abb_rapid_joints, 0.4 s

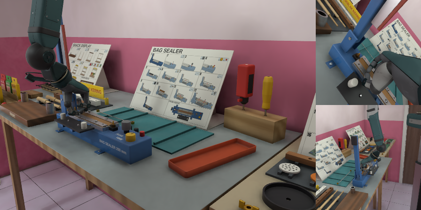R joints 40 83 113 -54 -6, 376 -252 869, -1 -7 -100, 81 -58 3, 0, tips 18 36 106, 19 55 108, 6 44 64. Torso joints 936. Base. Camera -498 -459 1138, 96 -5 -26, -6 -100 -1
MoveAbsJ [40.2,82.6,112.6,-54.3,-5.6], vmax, fine, tool0;
g_MoveTo 0.0;
Set_thumb [17.6,36.0,105.9];
Set_index [19.1,55.0,107.6];
Set_middle [6.4,43.7,64.4];
Set_torso [935.8];
Set_base [0.0,0.0,0.0];

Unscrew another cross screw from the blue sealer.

MoveAbsJ [40.2,82.7,112.5,-54.3,-5.7], vmax, fine, tool0;
g_MoveTo 3.4;
Set_thumb [17.6,33.0,105.9];
Set_index [19.1,59.9,107.6];
Set_middle [6.4,44.6,66.1];
